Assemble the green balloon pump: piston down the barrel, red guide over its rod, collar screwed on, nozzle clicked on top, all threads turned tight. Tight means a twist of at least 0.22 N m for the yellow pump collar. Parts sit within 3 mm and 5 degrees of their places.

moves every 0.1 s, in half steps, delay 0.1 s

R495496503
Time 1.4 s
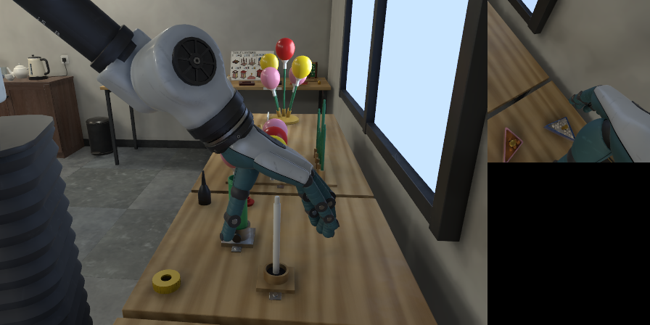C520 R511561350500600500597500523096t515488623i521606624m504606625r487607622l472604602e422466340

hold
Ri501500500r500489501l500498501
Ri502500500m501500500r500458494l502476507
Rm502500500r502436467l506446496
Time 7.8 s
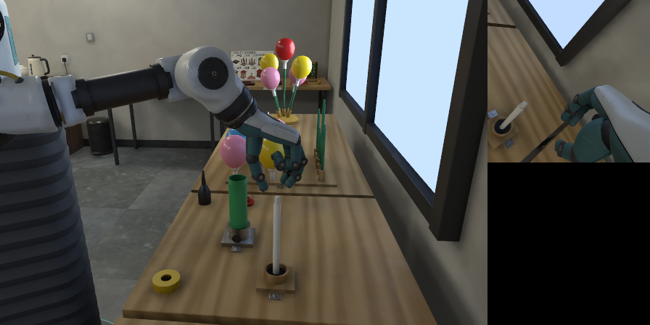C520 R516566398507600498593494535028t515525624i523568625m506568625r490540566l478539560e411526373

R506508555504494502500
R506504555503494501500
R507502550501494502500
R506498544501494502500
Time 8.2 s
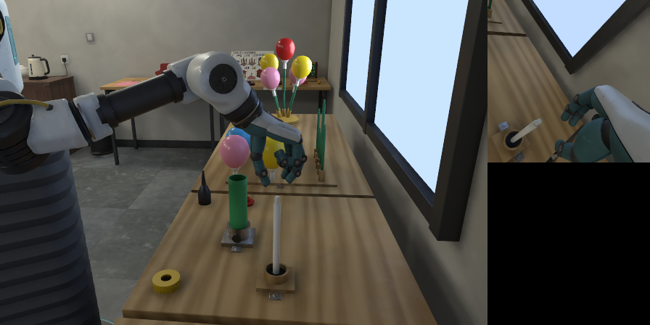C520 R517568409506600501592494539028t515525624i523568625m506568625r490540566l478539560e415538382

R504496537
R502496529500496500500
R500496519
R498496508
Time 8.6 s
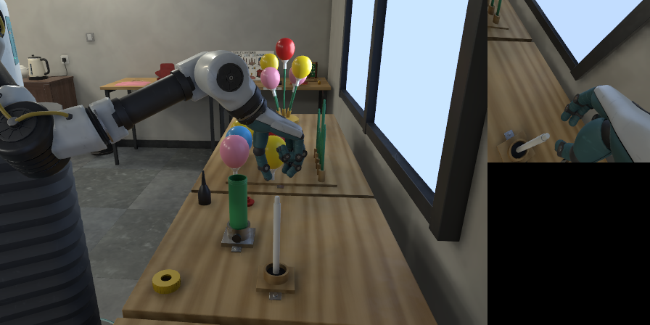C520 R518569416505600502591495542028t515525624i523568625m506568625r490540566l478539560e419543390

hold
hold
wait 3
R497494502
R495492503
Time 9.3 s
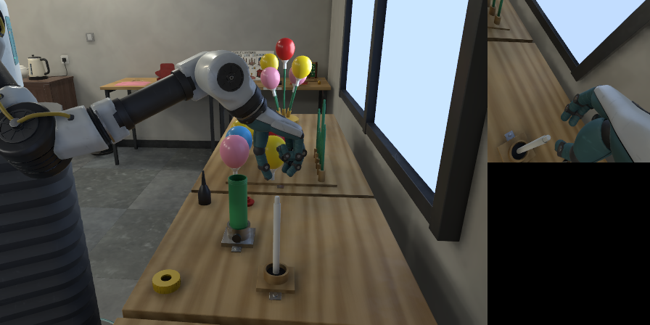C520 R518569416505600502591495542028t515525624i523568625m506568625r490540566l478539560e419544390

hold
hold
hold
R499510503
R498526504t500502500
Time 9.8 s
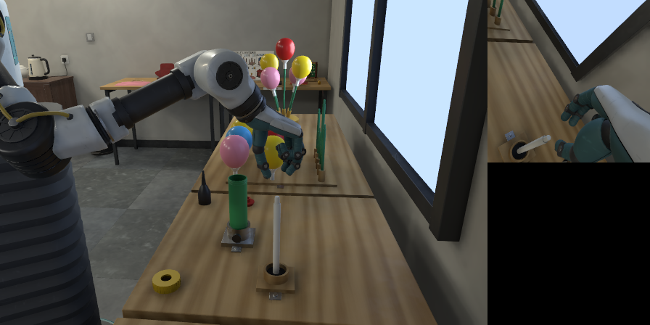C520 R518568416505600502591495542028t515525624i523568625m506568625r490540566l478539560e419543390

R498544504t501506499i500499500m500497499r500500499l500500499
R498554504t500502500i500498500m500497500l501500500
R497560502t500505499m500497499l501500499
R497556502500500500500t500503500i500496500m500496500l501500500
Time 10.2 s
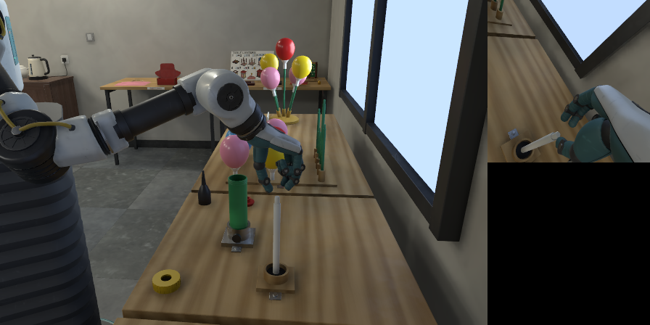C520 R518578417505600502591495542023t515529624i523567625m506566625r490540566l479539559e417547392

R498544501i500496500m500496500
R498530501t500502500i500496500l500500501
R498514501t500502500i500496500m500496500
Rt500503500i500496500
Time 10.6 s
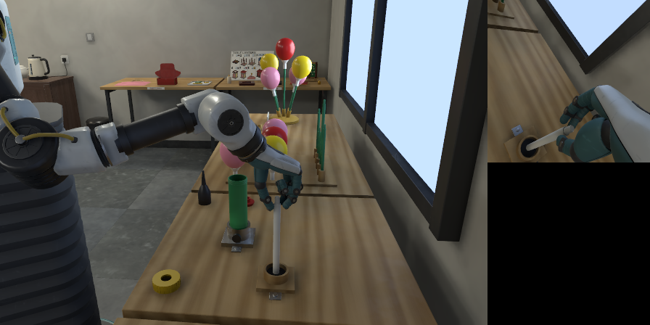C520 R518586416504600502591495542015t515532624i523562625m506562625r490540566l479539559e416550395

Rt500499500i500501500m501500500
Rt500504499i500498499m500498499l500500499
Rt499503500i500496500m500496500
Ri500496500l501500500
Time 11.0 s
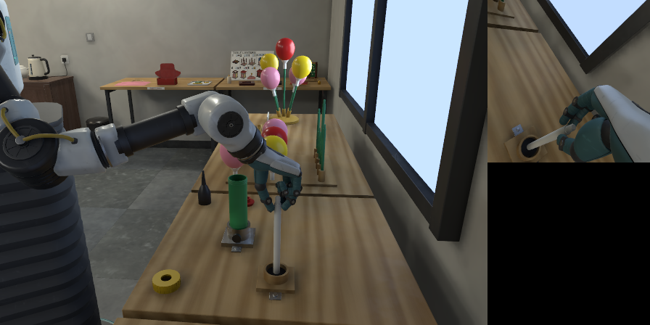C520 R518587416504600502591495542010t516534624i523560625m506559625r490540566l479539559e416551395

Rt500497501i500497501m500501501l500500501
Rt500501500i500499500m500499500
Rt501507498i500497499m500497498l500500499
Rt501513496i499495498m500494497r500500497l501500497
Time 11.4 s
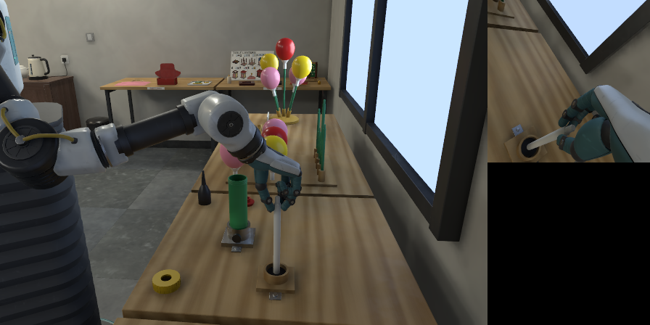C520 R518587416504600502591495542009t515534625i524557626m506558625r490540566l478539560e416551395

Rt501511497
R497496502i499495498r500500497l501501497
Rr500500497l501501497
hold
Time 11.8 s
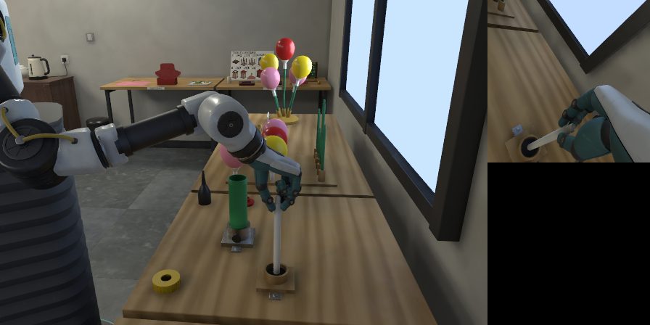C520 R518587417504600502591495542006t515536624i524556625m506557625r490540562l479540556e416551395

Rr500500497l500500498
hold
Rr500501497l500500498
R498484501
R498466501
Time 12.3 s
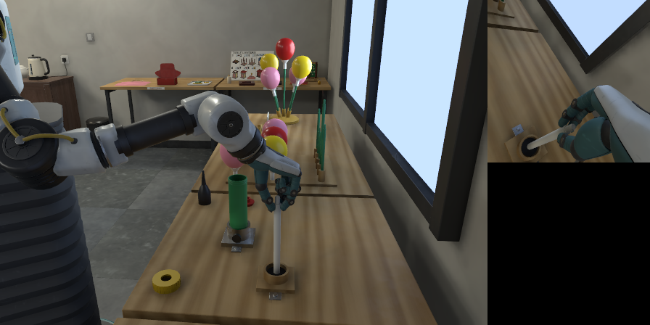C520 R518587416504600502591495542006t515536624i524556625m506557625r490540558l479540553e416551395

R495438508r500501498l500501498
R492412517
R485394528
R479386539t500510497r499502499l500501500
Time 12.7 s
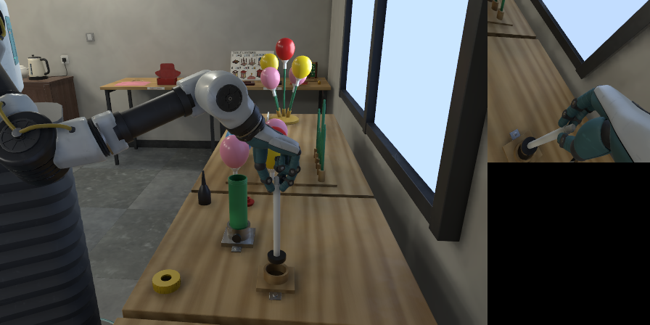C520 R517574418505600502591495542006t515536624i524556625m506557625r490541556l478541551e417548392

R474388546
R473392552t500511496m499494498
R470398558t501513496i498494498
R466404568t501514495i498493497m499493497
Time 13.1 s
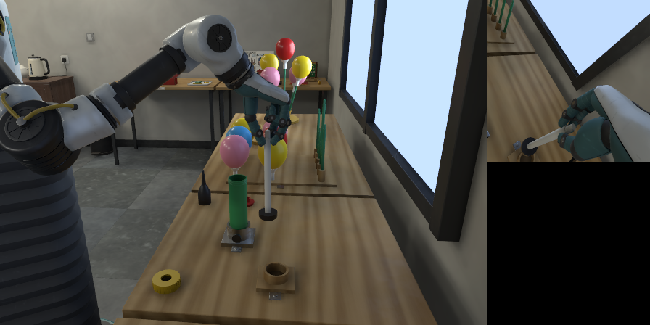C520 R513553427505600502591495542006t515536624i524556625m506557625r490543556l478542551e421543392

R462420580t501512496i499494498m500494497
R457440590t501513495m500493497
R452470598t501514495i499493498
R450500599
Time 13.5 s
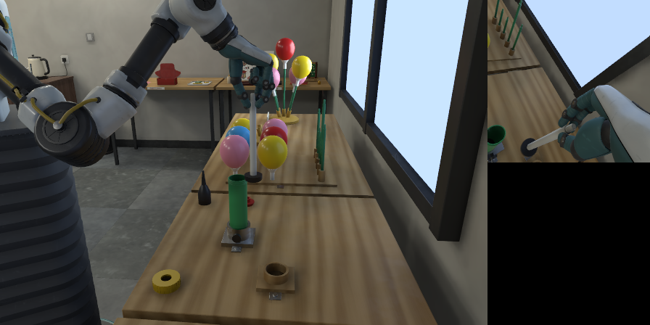C520 R505539443505600502591495542005t515537624i524556625m506557625r490543556l478542551e428546405

R458522584
R469526561
R481520535t501511496i498494497m500494497
R490508513t501509497i499495498m500495498
